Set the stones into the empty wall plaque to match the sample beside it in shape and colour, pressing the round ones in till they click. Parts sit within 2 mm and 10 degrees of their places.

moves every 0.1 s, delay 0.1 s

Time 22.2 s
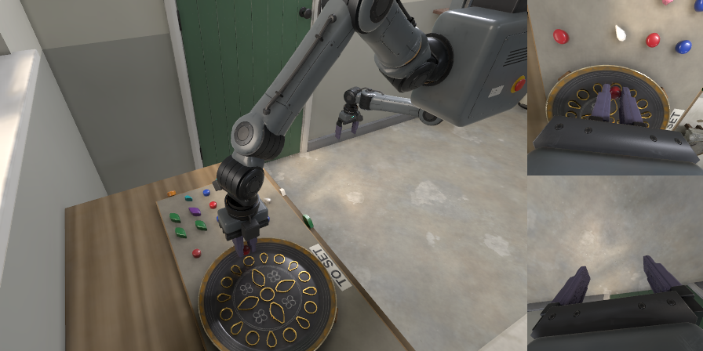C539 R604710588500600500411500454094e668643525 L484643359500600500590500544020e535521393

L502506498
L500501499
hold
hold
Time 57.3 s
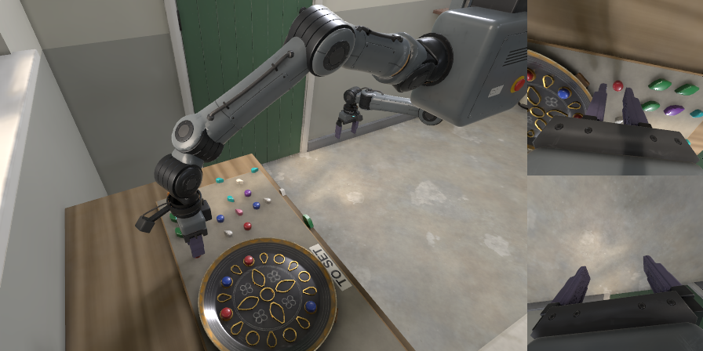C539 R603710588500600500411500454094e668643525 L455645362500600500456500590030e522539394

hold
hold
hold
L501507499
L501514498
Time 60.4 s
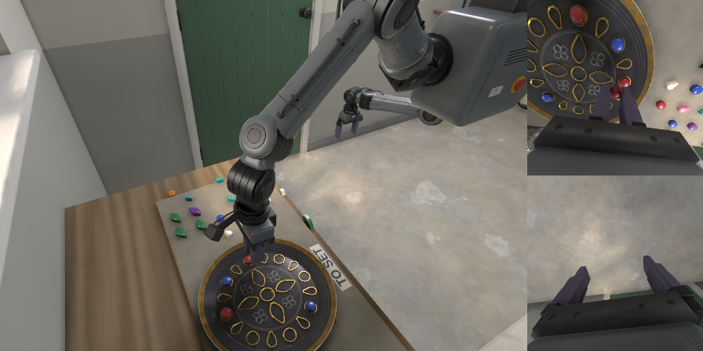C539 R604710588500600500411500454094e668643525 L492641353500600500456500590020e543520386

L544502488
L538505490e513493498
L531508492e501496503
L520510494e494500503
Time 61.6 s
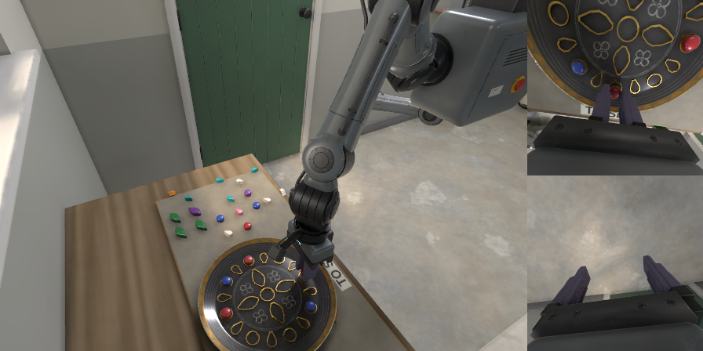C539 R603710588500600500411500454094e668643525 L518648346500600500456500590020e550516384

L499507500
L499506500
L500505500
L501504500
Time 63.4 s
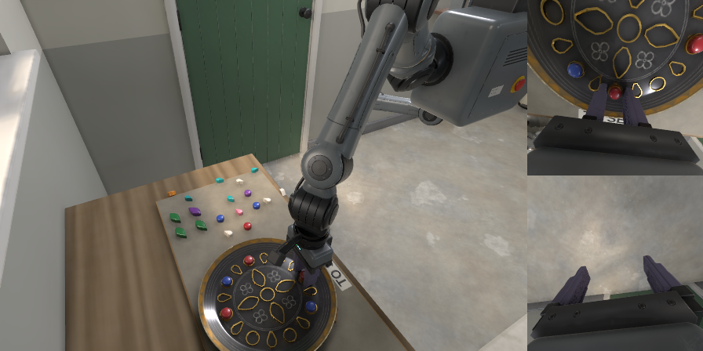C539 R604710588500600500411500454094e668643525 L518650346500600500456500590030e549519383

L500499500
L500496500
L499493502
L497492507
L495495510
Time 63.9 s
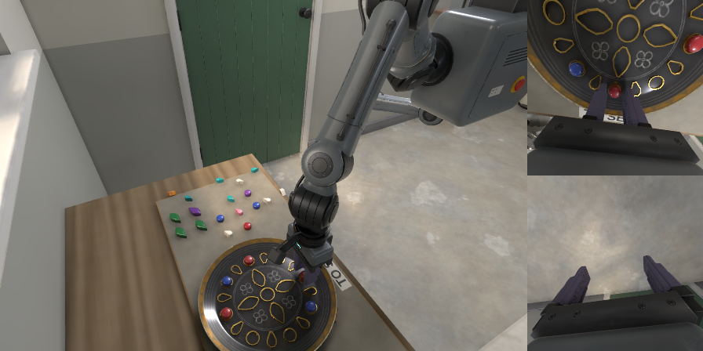C539 R604710588500600500411500454094e668643525 L518649346500600500456500590030e549517383

L495499510
L496503507
L499507503
L500509501
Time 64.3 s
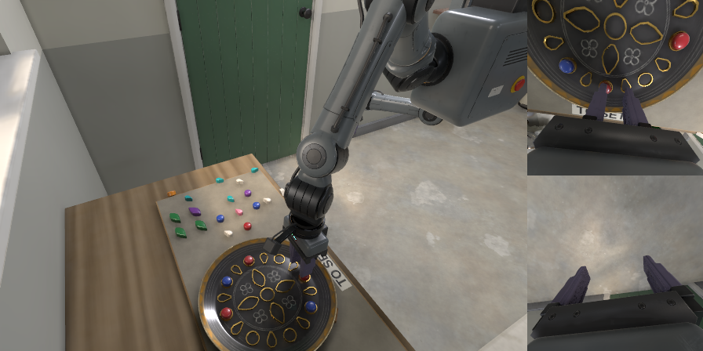C539 R603710588500600500411500454094e668643525 L516648350500600500456500590030e549516385

L500510500
L500508500
L500502501
L500497501
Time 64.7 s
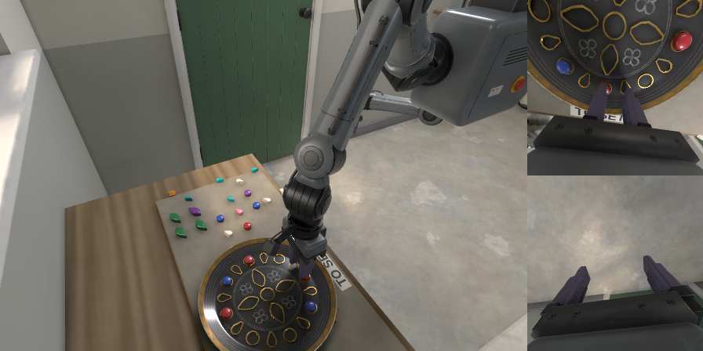C539 R603710588500600500411500454094e668643525 L515649350500600500455501589030e548517385

hold
hold
L500499500
hold
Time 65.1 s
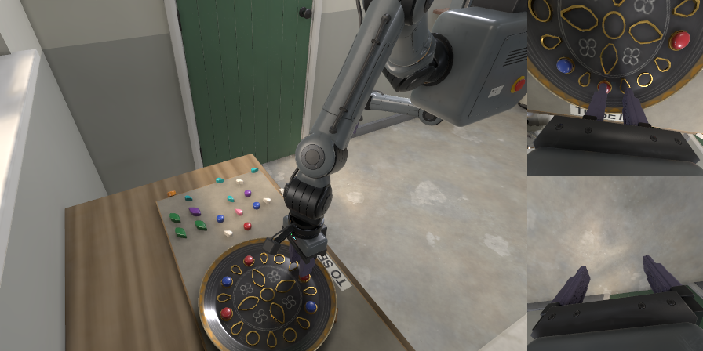C539 R603710588500600500411500454094e668643525 L515648351500600500456500590030e548516385

hold
L499494501
L498488503e498491510
L494488512500497500500e490489518
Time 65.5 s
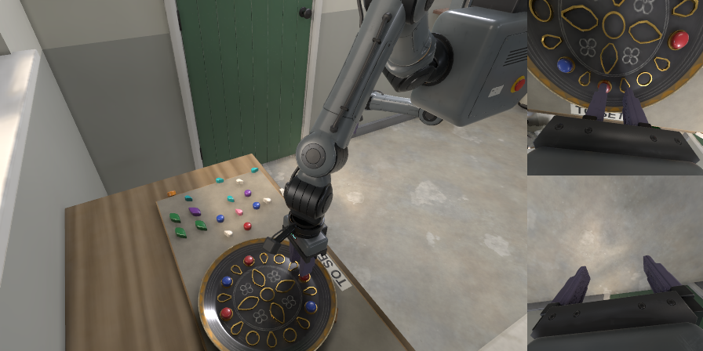C539 R604710588500600500411500454094e668643525 L515647351500600500456500590030e549515386

L489491523500493500500e486489522
L484494533500491500500e490491519
L482497538500489500500e495493513
L481499541500488500500e496494510
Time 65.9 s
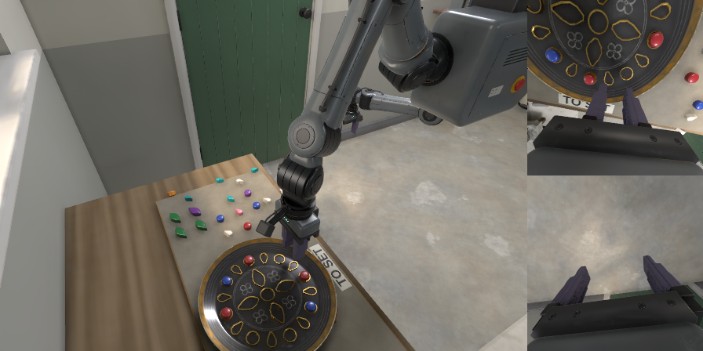C539 R603710588500600500411500454094e668643525 L511643360500600500448500585030e545511394

L479499543500488500500
L478500545501488500500
L479500545501487500500
L479500543500487500500
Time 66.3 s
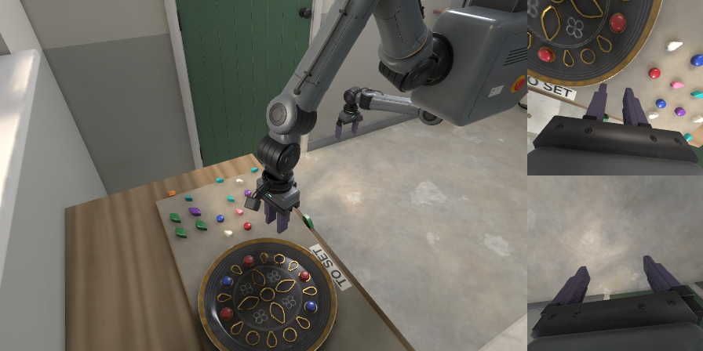C539 R604710588500600500411500454094e668643525 L502642379500600500433500574030e543509398

L480501541500488500500e493505501
L483504536500490500500e492508498
L486506530500492500500
L490507521500494500500
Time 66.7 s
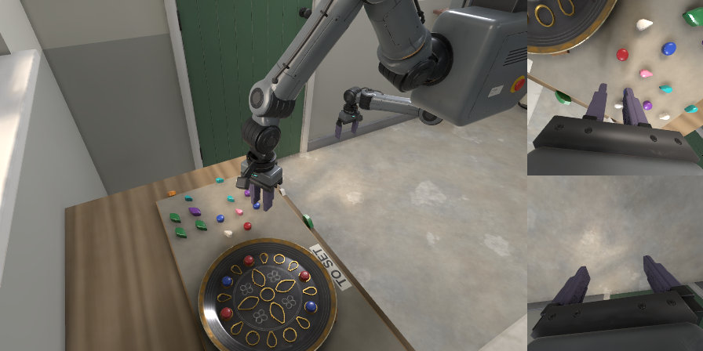C539 R603710588500600500411500454094e668643525 L493643396500600500421500561030e539511399

L494507513500496500500
L497505506
hold
hold
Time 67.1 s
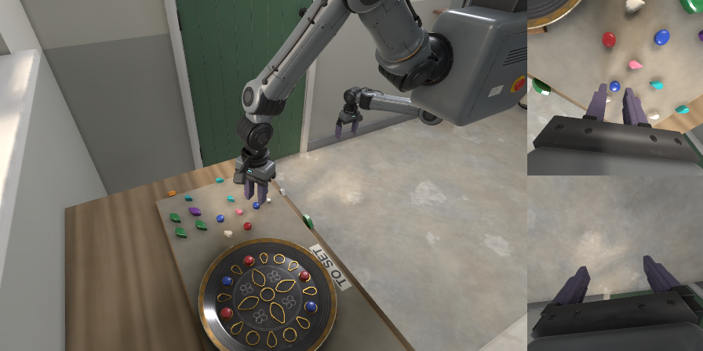C539 R604710588500600500411500454094e668643525 L490646403500600500417500556030e536514399

hold
L500507499
L500513498
L500513499
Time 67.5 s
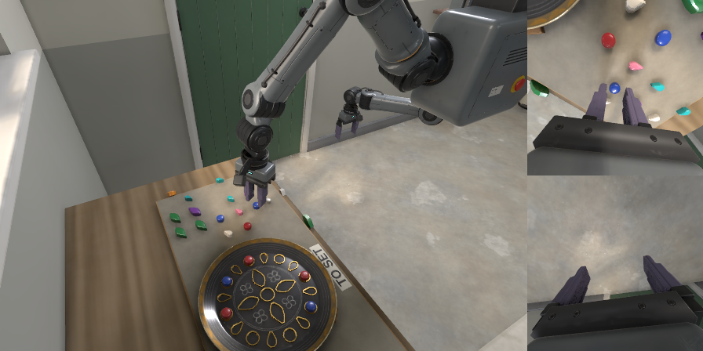C539 R604710588500600500411500454094e668643525 L490648403500600500417500556030e535514399

L500509500
L500505500
hold
hold
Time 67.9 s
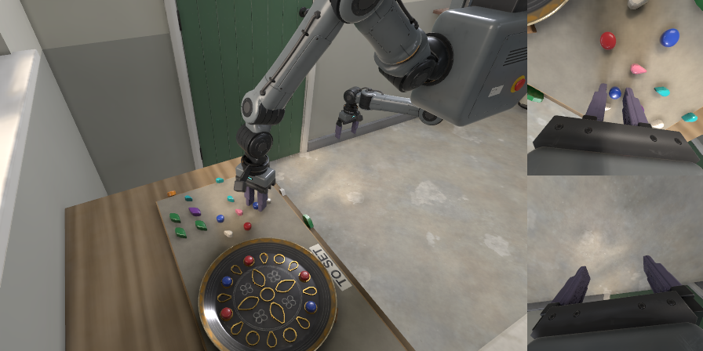C539 R604710588500600500411500454094e668643525 L490651403500600500417500556030e533517398

hold
L500500500500499500487
hold
hold
hold
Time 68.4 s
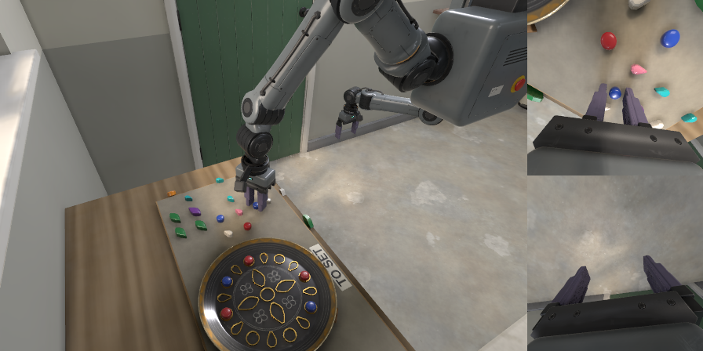C539 R604710588500600500411500454094e668643525 L490651402500600500417500555029e533517398

hold
hold
L500496500
L500489500
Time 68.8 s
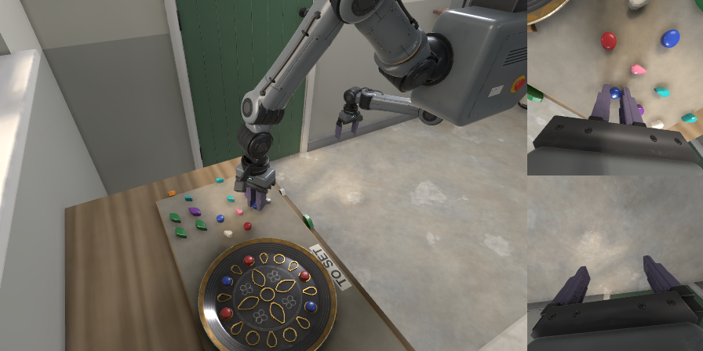C539 R604710588500600500411500454094e668643525 L490651402500600500417500555020e533517398

L500483495
L500480487500499500500
L500483476500498500500
L499488464500497500500
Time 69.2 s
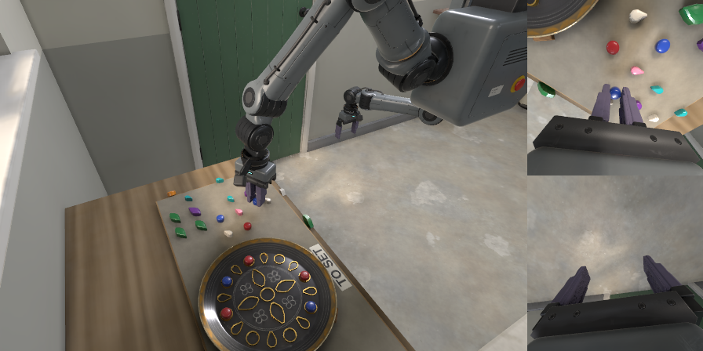C539 R604710588500600500411500454094e668643525 L490645400500600500416500555020e537513399

L499494456500496500500
L499498452500496500500
L499500450500496500500
L499500450500496500500
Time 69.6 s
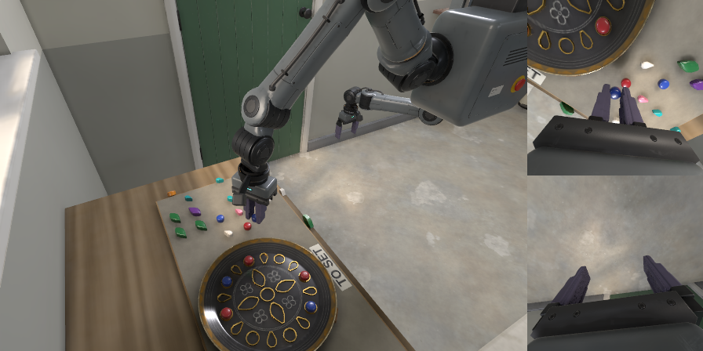C539 R604710588500600500411500454094e668643525 L490641379500600500413500549020e540513395

L500500450500496500500
L499500450500496500500
L499500450500496500500
L499500450500496500500
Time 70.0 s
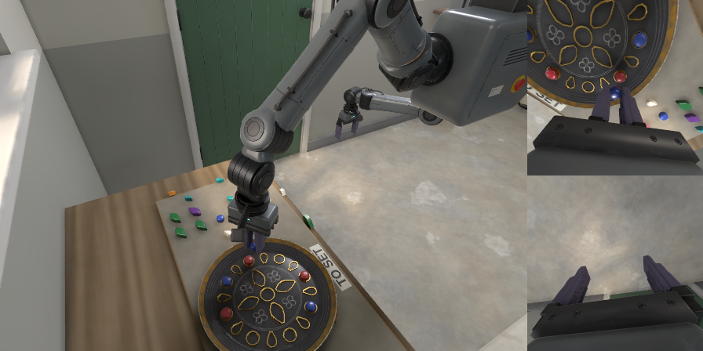C539 R604710588500600500411500454094e668643525 L490641357500600501410500544020e540518390

L499500450500496500500
L499500450499496500500
L500500451499496501500
L500501452500496501500
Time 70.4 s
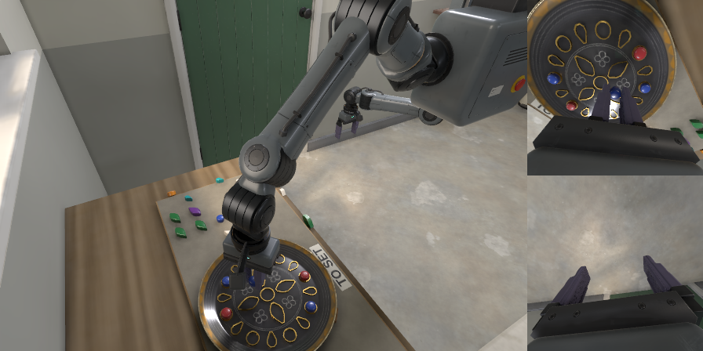C539 R604710588500600500411500454094e668643525 L489641337500600501408500539020e539527384

L499504456500496500500
L499507463499497500500
L499509473499498500500
L500510483499498500500
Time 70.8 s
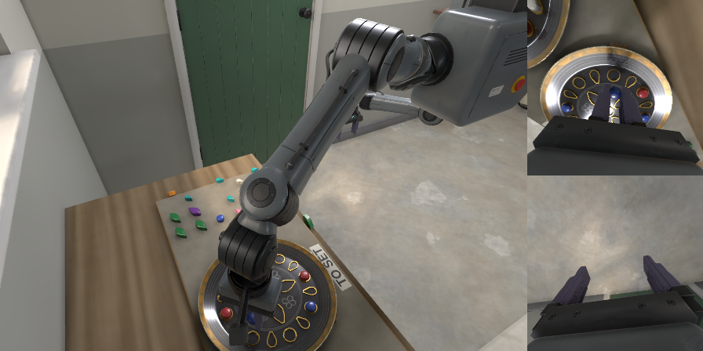C539 R604710588500600500411500454094e668643525 L489643317500600501406500534020e538540377

L500508491
hold
hold
L499500500
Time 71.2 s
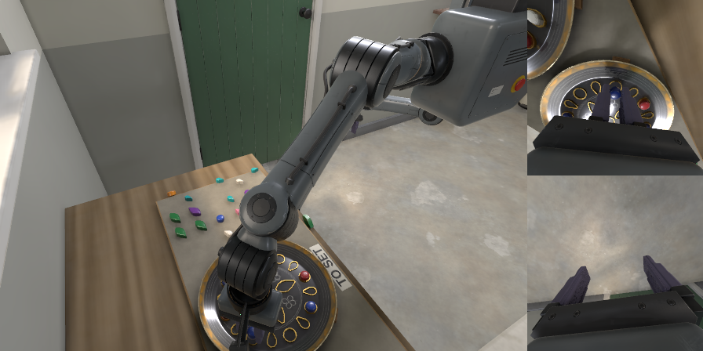C539 R604710588500600500411500454094e668643525 L489646313500600500405500532020e538546375

hold
hold
L500505500500500500490
L500510500500500500490
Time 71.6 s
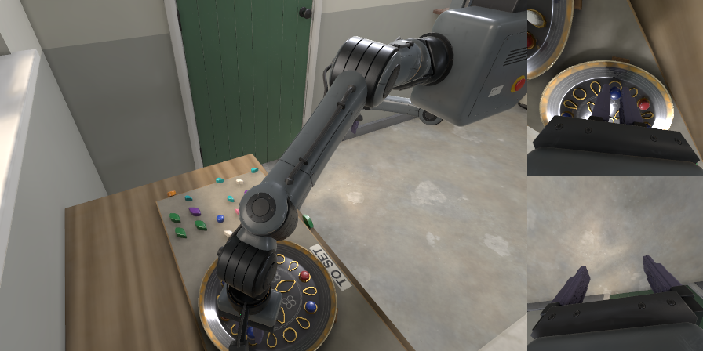C539 R604710588500600500411500454094e668643525 L489646313500600500405500532020e538546375

L500510500500500500490
L500507500
L500506499
L500505499
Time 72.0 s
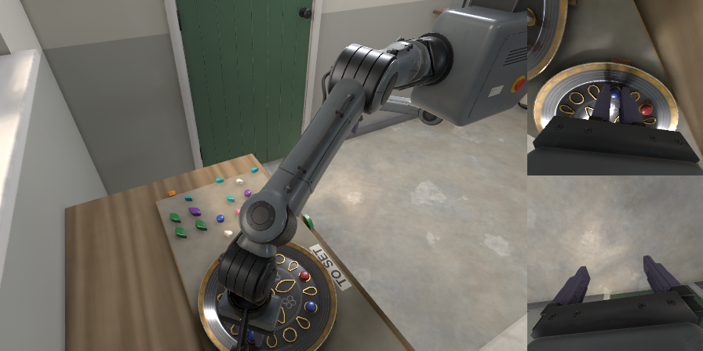C539 R604710588500600500411500454094e668643525 L489650313500600500405500532020e537549375

hold
hold
L501500500
hold
hold
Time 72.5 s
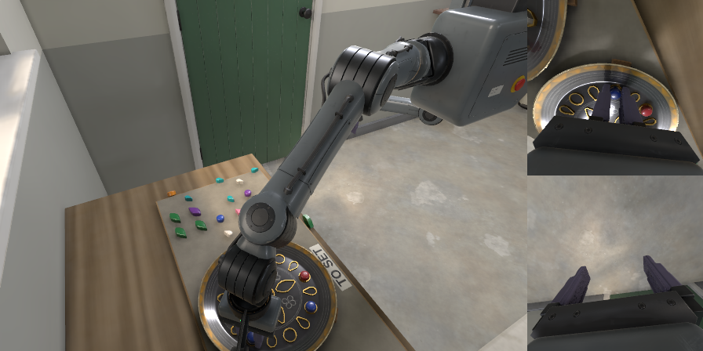C539 R603710588500600500411500454094e668643525 L489650313500600500405500532020e537549374

hold
L500500500500500500511
hold
hold
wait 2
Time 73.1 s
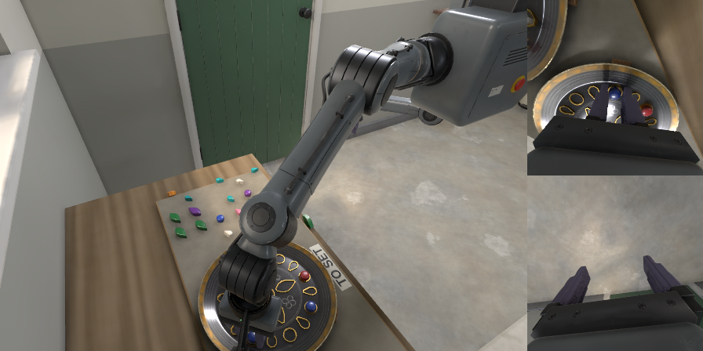C539 R604710588500600500411500454094e668643525 L489650313500600500405500532031e537549374

L500497500
L499493501
L496492502
L491494503
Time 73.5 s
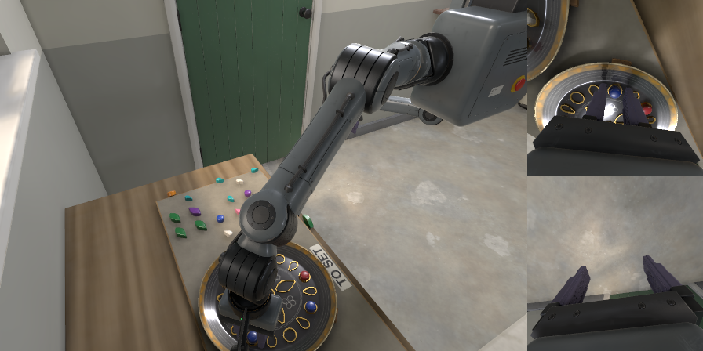C539 R604710588500600500411500454094e668643525 L489649313500600500405500532031e537548375

L489498504
L491501503
L495505502
L498508501
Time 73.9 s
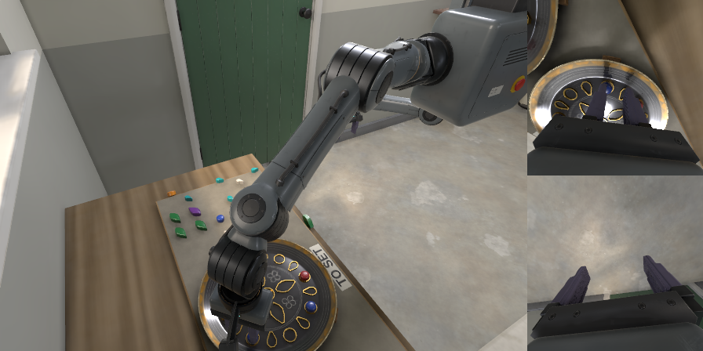C539 R603710588500600500411500454094e668643525 L485648315500600500405500532031e536549376

L500509500
L500511500
L500506501
L500499500
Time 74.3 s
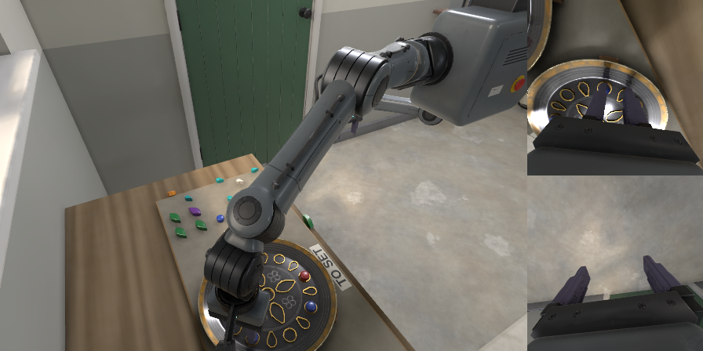C539 R603710588500600500411500454094e668643525 L484649315501600500405501532031e535551376

L500496500
hold
hold
hold
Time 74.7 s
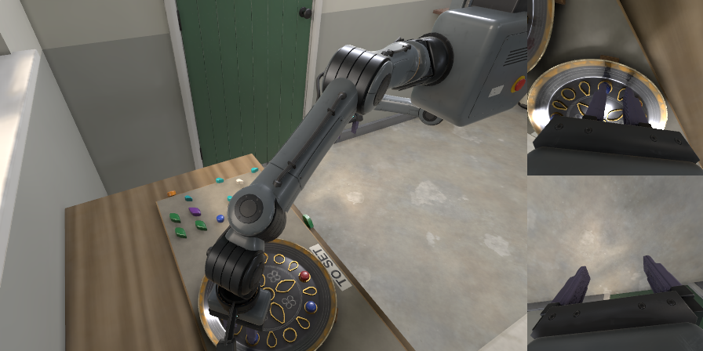C539 R604710588500600500411500454094e668643525 L485648315500600500405500532031e535550376

L500494502
L499488506
L496487516
L493491528
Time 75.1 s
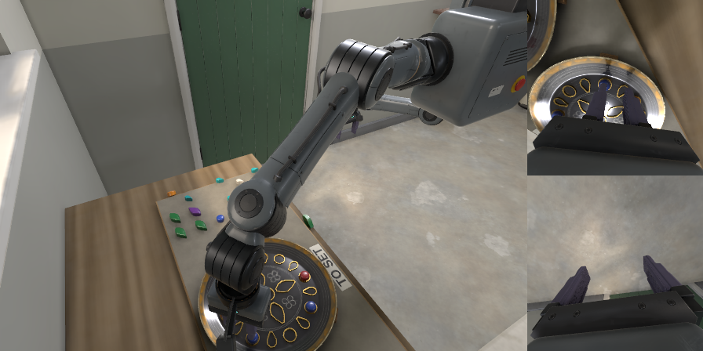C539 R604710588500600500411500454094e668643525 L484645316500600500405500532031e535547377

L491495539
L489498546
L488499550
L487499553
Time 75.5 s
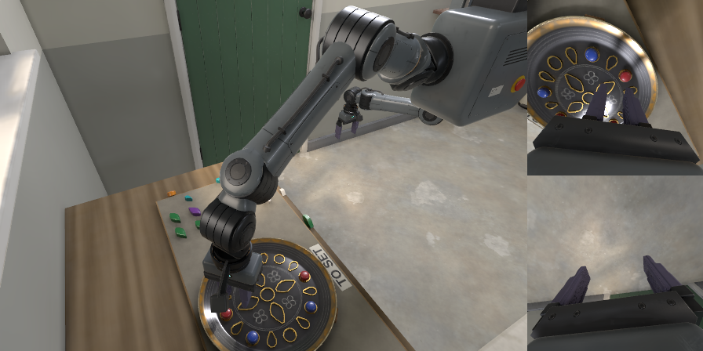C539 R604710588500600500411500454094e668643525 L480643332500600500405500532031e535535382

L487499554
L487500554
L488500554
L488500553
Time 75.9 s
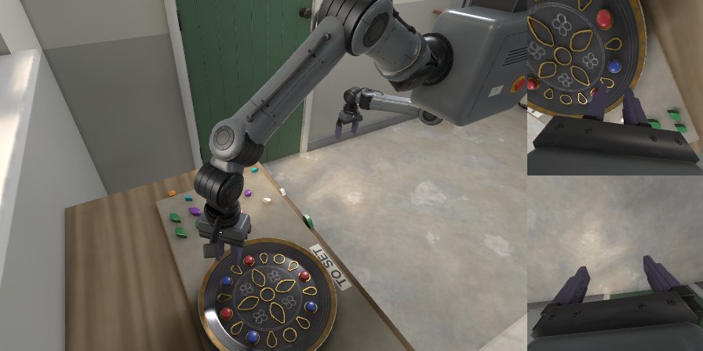C539 R603710588500600500411500454094e668643525 L475642355500600500405500532031e533527389

L487501553
L487501551
L489503544
L492505536
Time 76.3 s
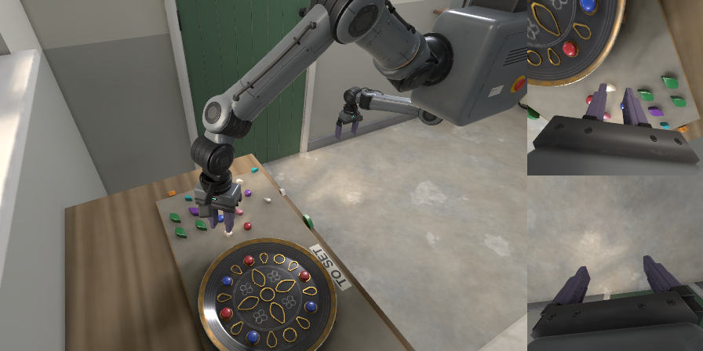C539 R604710588500600500411500454094e668643525 L470642376500600500405500532031e530524394

L494507525
L497508515
L498505507
hold
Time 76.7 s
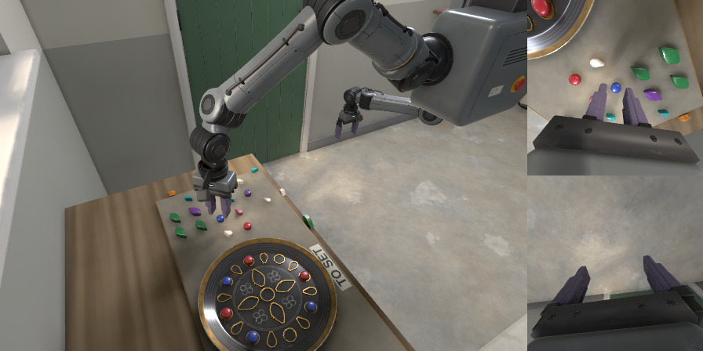C539 R604710588500600500411500454094e668643525 L466645390500600500405500532031e527526396

hold
hold
L500508499
L500514499
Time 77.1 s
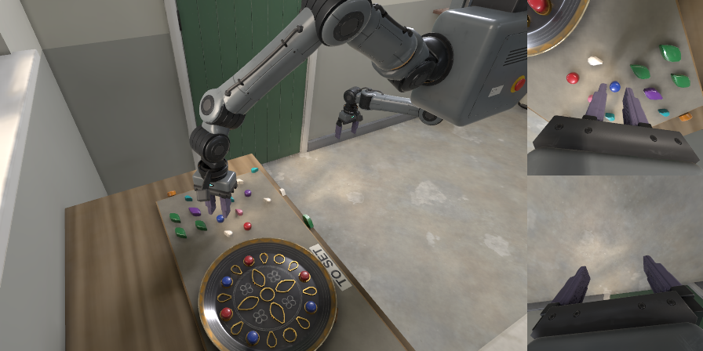C539 R604710588500600500411500454094e668643525 L466646391500600500405500532031e527526396

L500514500
L500510500
hold
L500501500
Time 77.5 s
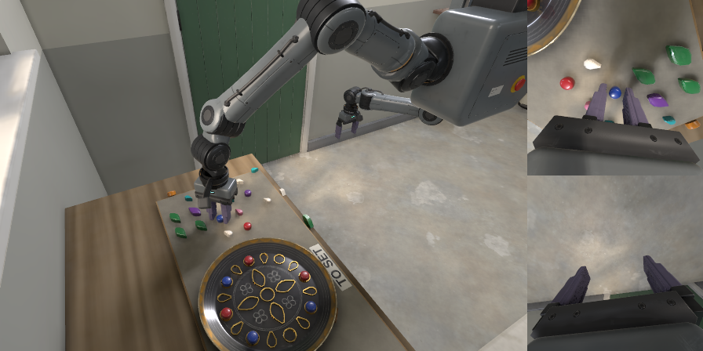C539 R604710588500600500411500454094e668643525 L466651391500600500405500532031e525530396

hold
hold
L500500500500500500487
hold
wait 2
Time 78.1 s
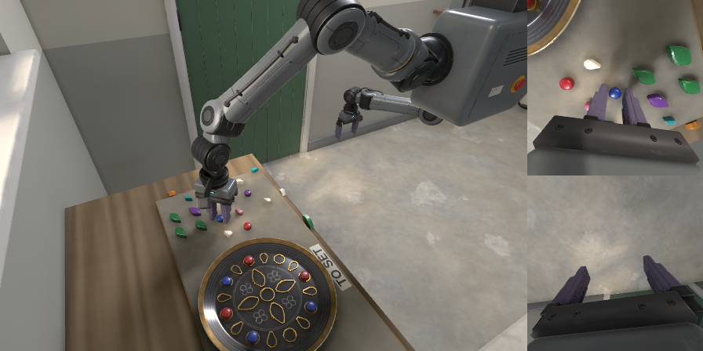C539 R604710588500600500411500454094e668643525 L466651391500600500405500532021e525530396

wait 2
L500496500500500500497
L500489500
L503483497
L508481492
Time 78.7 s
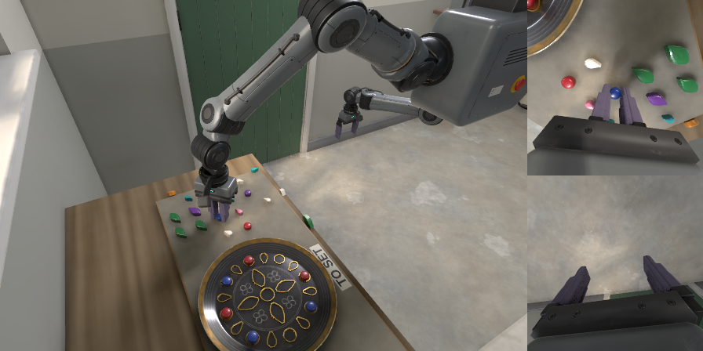C539 R604710588500600500411500454094e668643525 L466649391500600500405500532020e526528396

L516484486
L524488479
L530493474
L533497472
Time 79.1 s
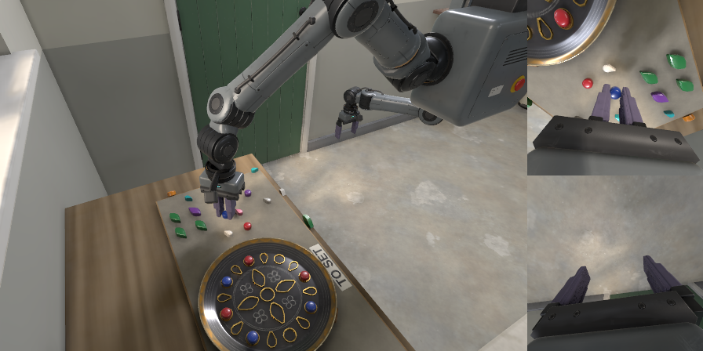C539 R603710588500600500411500454094e668643525 L473642385500600500405500532020e532522394

L535499471
L535500470
L534501470
L533502471
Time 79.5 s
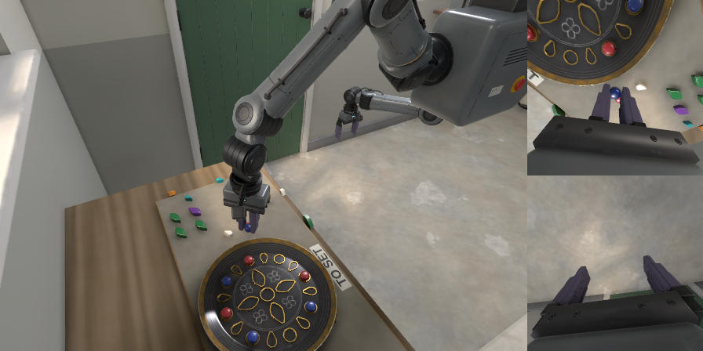C539 R604710588500600500411500454094e668643525 L488641372500600500405500532020e542517390

L530503474
L525507479
L518509484
L512509490
